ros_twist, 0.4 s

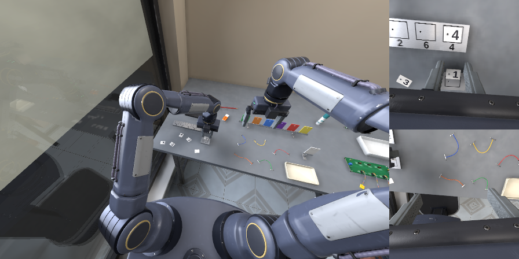R 428 -221 1021, 0 0 -100, 0 -100 0, 110. L 501 -19 822, 0 0 -100, -19 -98 0, 33. Camera 49 6 1429, 62 6 -78, 10 -100 0

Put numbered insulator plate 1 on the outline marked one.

right_twist: {linear: {x: 0.000, y: 0.000, z: 0.000}, angular: {x: 0.00, y: 0.00, z: 0.00}}
right_gripper: {position: 0.110}
left_twist: {linear: {x: -0.001, y: 0.000, z: -0.005}, angular: {x: 0.00, y: 0.00, z: 0.00}}
left_gripper: {position: 0.022}
